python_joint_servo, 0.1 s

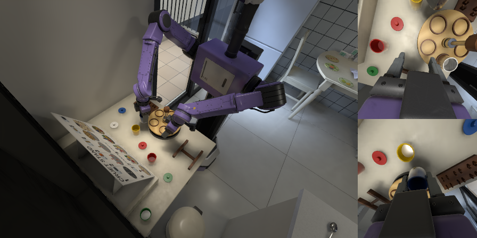R joints 134 13 23 99 -23 -53 68, 515 -165 104, 1 0 -100, -33 -95 -1, 48. L joints 129 14 42 103 -34 -41 -8, 490 6 132, 9 -31 -94, -95 -31 1, 65. Torso joints 717. Base. Camera 874 325 885, -51 -35 -79, -69 71 14
right.servo_j([2.334, 0.224, 0.406, 1.724, -0.399, -0.919, 1.195])
right.gripper.move(0.048)
left.servo_j([2.251, 0.248, 0.731, 1.794, -0.586, -0.709, -0.145])
left.gripper.move(0.065)
torso.move(0.717)
base.move(0.000, 0.000, 0.000)

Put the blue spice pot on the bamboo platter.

right.servo_j([2.335, 0.171, 0.582, 1.769, -0.462, -0.979, 1.011])
right.gripper.move(0.038)
left.servo_j([2.106, 0.175, 0.705, 1.467, -0.504, -0.843, -0.107])
